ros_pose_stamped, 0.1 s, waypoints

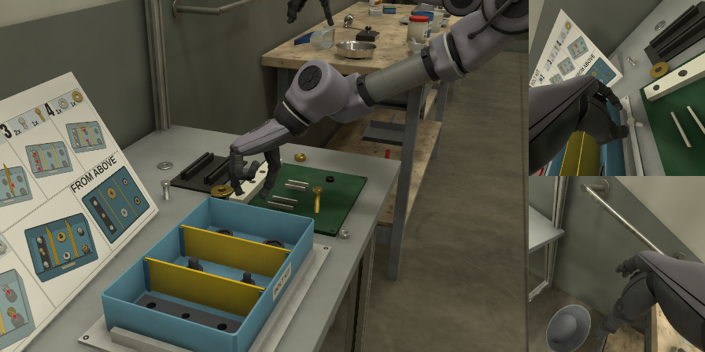R 390 -270 242, 0 0 -100, 100 0 0, 96, tips 15 -12 123, 26 105 124, 5 106 125, -16 106 122, -40 102 103. L 261 440 68, 0 21 -98, -97 -26 -5, 17, tips 15 -24 124, 22 -69 126, 5 -43 74, -11 -40 66, -27 -38 60. Base. Camera -91 1225 513, 35 -83 -44, -92 -38 0
right_pose: {position: {x: 0.3904, y: -0.2702, z: 0.2423}, orientation: {x: 0.708, y: 0.706, z: 0.001, w: 0.001}}
right_gripper: {position: 0.0960}
right_thumb: {thumb_x: 0.0150, thumb_y: -0.0120, thumb_z: 0.1231}
right_index: {index_x: 0.0259, index_y: 0.1054, index_z: 0.1244}
right_middle: {middle_x: 0.0050, middle_y: 0.1063, middle_z: 0.1253}
right_ring: {ring_x: -0.0161, ring_y: 0.1062, ring_z: 0.1217}
right_little: {little_x: -0.0397, little_y: 0.1020, little_z: 0.1032}
left_pose: {position: {x: 0.2609, y: 0.4405, z: 0.0675}, orientation: {x: -0.790, y: 0.604, z: 0.066, w: 0.084}}
left_gripper: {position: 0.0172}
left_thumb: {thumb_x: 0.0153, thumb_y: -0.0239, thumb_z: 0.1243}
left_index: {index_x: 0.0224, index_y: -0.0690, index_z: 0.1258}
left_middle: {middle_x: 0.0050, middle_y: -0.0433, middle_z: 0.0741}
left_ring: {ring_x: -0.0113, ring_y: -0.0400, ring_z: 0.0660}
left_little: {little_x: -0.0270, little_y: -0.0375, little_z: 0.0598}
base: {forward: 0.0000, left: 0.0000, turn_left: 0.000}

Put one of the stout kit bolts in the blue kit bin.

right_pose: {position: {x: 0.3901, y: -0.2704, z: 0.2423}, orientation: {x: 0.707, y: 0.707, z: 0.000, w: 0.000}}
left_pose: {position: {x: 0.2609, y: 0.4405, z: 0.0475}, orientation: {x: -0.791, y: 0.603, z: 0.064, w: 0.082}}
left_gripper: {position: 0.0174}
left_thumb: {thumb_x: 0.0156, thumb_y: -0.0233, thumb_z: 0.1243}
left_index: {index_x: 0.0225, index_y: -0.0692, index_z: 0.1262}
left_middle: {middle_x: 0.0050, middle_y: -0.0433, middle_z: 0.0737}
left_ring: {ring_x: -0.0113, ring_y: -0.0400, ring_z: 0.0665}
left_little: {little_x: -0.0270, little_y: -0.0375, little_z: 0.0600}
base: {forward: -0.0002, left: -0.0005, turn_left: 0.000}
